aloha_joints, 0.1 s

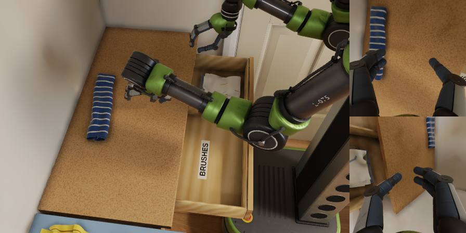R joints 19 -21 125 12 -102 -26, 418 -244 866, 70 25 -67, 69 0 72, 24, tips 0 -21 146, 12 20 147, -12 20 146. L joints -18 16 86 26 -110 24, 561 -11 846, 39 -31 -87, -92 -15 -36, 91, tips 0 55 145, 12 -53 147, -12 -53 147. Torso joints 644. Base. Camera 352 633 1697, 10 -56 -82, -99 -14 -3
[-0.318, 0.275, 1.495, 0.457, -1.923, 0.412, 0.72, 0.000, 0.055, 0.145, 0.012, -0.053, 0.147, -0.012, -0.053, 0.147, 0.328, -0.367, 2.179, 0.217, -1.783, -0.448, 0.19, 0.000, -0.021, 0.146, 0.012, 0.020, 0.147, -0.012, 0.020, 0.146, 0.644, 0.000, 0.000, 0.000]

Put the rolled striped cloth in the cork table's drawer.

[-0.319, 0.273, 1.500, 0.457, -1.925, 0.413, 0.73, 0.000, 0.055, 0.145, 0.012, -0.053, 0.147, -0.012, -0.054, 0.147, 0.330, -0.370, 2.182, 0.217, -1.783, -0.449, 0.19, 0.000, -0.022, 0.146, 0.012, 0.021, 0.147, -0.012, 0.020, 0.146, 0.644, 0.049, 0.000, 0.000]
